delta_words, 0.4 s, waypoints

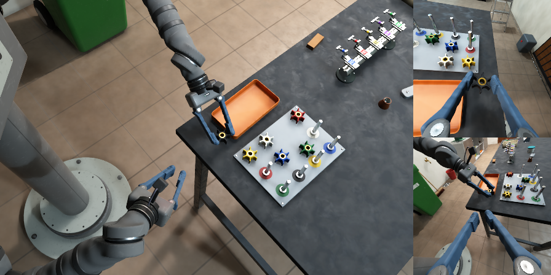R -43 877 332, 38 53 76, 89 1 -45, 15. L 90 969 499, 43 64 -63, -82 -1 -57, 43. Camera 1846, 4 89 45, 100 -4 0

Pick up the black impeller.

R right 34 down 33 away 21 tipaway 1 cw 3 tipright 1 L left 20 down 44 near 6 cw 4 close 10
